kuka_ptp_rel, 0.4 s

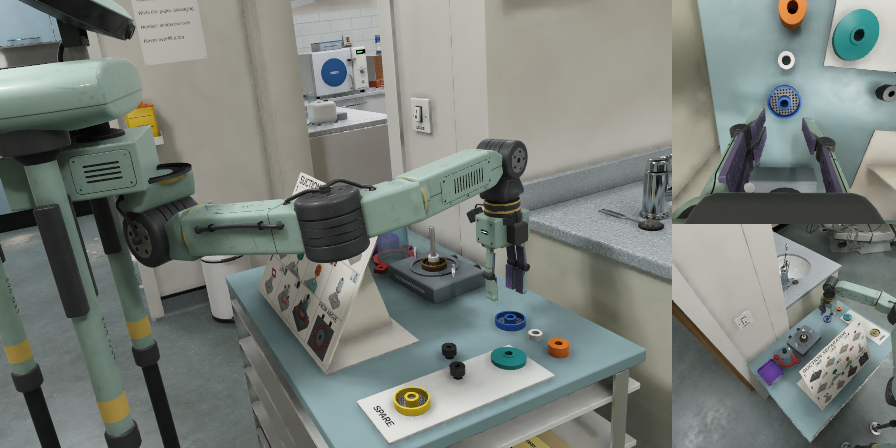R joints 49 96 -90 78 -84 91 -77, 821 -97 75, 1 0 -100, -96 -29 -1, 47. Torso joints 608. Base. Camera 382 -971 547, 14 94 -32, 97 -19 -12

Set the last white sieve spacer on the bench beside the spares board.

PTP_REL {A1 -3.56, A2 3.93, A3 3.12, A4 5.83, A5 3.77, A6 2.81, A7 10.02}
GRIP(34.9)
